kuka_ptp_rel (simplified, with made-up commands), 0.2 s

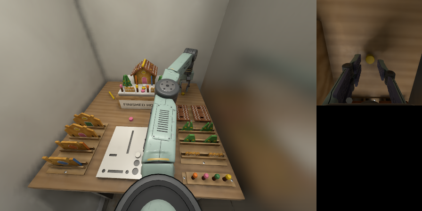R joints -1 100 93 32 82 97 151, 902 -191 51, 0 0 -100, -4 -100 0, 38. Torso joints 619. Base. Head 0 43. Camera 238 0 504, 73 0 -68, 0 -100 0

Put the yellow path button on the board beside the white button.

PTP_REL {A1 -0.88, A2 -0.95, A3 0.17, A4 2.06, A5 0.19, A6 -1.20, A7 -1.09}
GRIP(38.4)
